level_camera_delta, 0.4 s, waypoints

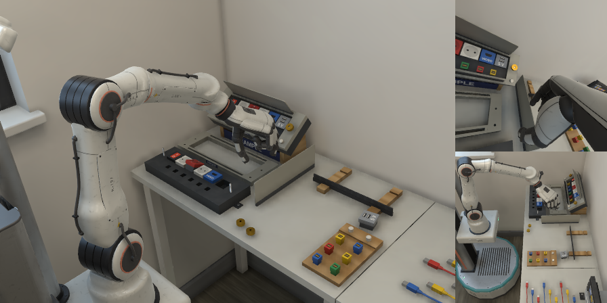R 36 791 1282, 9 100 3, 98 -9 19, 41, tips 22 23 177, 21 109 178, 9 62 105, -14 57 94, -30 56 84. Base. Camera 929, -4 52 85, 100 8 0

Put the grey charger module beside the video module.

R622502416499541504499t500500500i500500500m500500499r500501499l500500500 B500500500
